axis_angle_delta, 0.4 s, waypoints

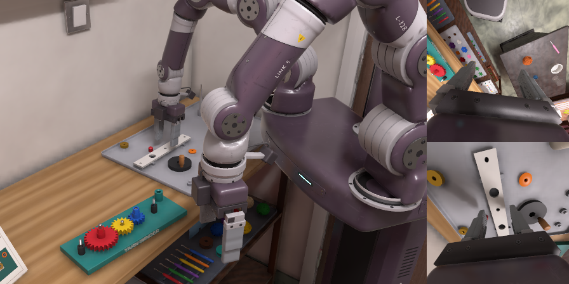R 281 -498 50, 7 5 -100, -56 83 0, 51. L 378 168 233, 0 0 -100, 0 100 0, 94. Base. Camera 623 717 743, -33 -81 -48, -93 36 5

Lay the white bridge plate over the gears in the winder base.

right position: -0.2 -0.2 -0.3; rotation: 0.65 -0.75 -0.06 1.3
left position: 0.1 0.0 0.0
base: 0.0 0.0 0.0
